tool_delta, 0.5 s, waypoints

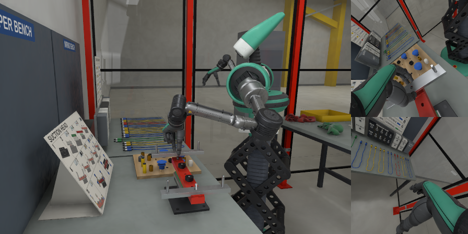R 271 159 1977, 0 100 1, -93 0 38, 96, tips 15 -12 123, 21 106 124, 4 106 125, -13 107 122, -28 104 102. L 10 343 997, 2 100 -3, 20 -3 -98, 25, tips 15 -27 124, 24 -66 125, 7 -66 125, -10 -43 56, -22 -42 51. Base. Camera 463, 0 20 98, 100 -1 0

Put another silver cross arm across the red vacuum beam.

R500500500t500500500 L500499512500500500485t502478493i499510497m499513495r500500500l501501500 B500500500
